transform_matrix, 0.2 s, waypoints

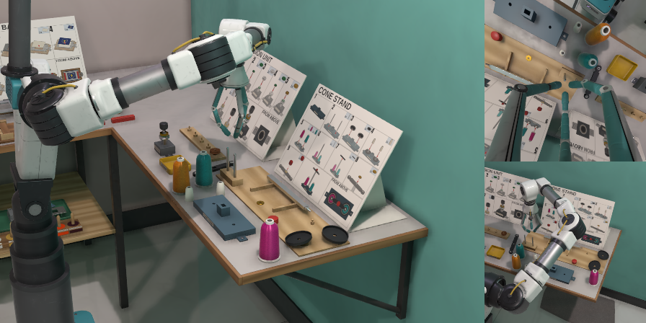R 588 13 170, 0 0 -100, 0 100 0, 17, tips 0 -15 199, 13 7 199, -13 7 200. Base. Camera -185 -1949 1037, 34 84 -41, 93 -38 0
matrix: -1.000 0.000 -0.002 0.588 0.000 1.000 0.001 0.013 0.002 0.001 -1.000 0.170; gripper: 0.017; thumb: 0.000 -0.015 0.199; index: 0.013 0.007 0.199; middle: -0.013 0.007 0.200
base: 0.000 0.000 0.000

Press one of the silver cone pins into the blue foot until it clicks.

matrix: -1.000 -0.009 -0.003 0.589 -0.009 1.000 0.002 0.015 0.003 0.002 -1.000 0.145; gripper: 0.018; thumb: 0.000 -0.016 0.199; index: 0.013 0.008 0.199
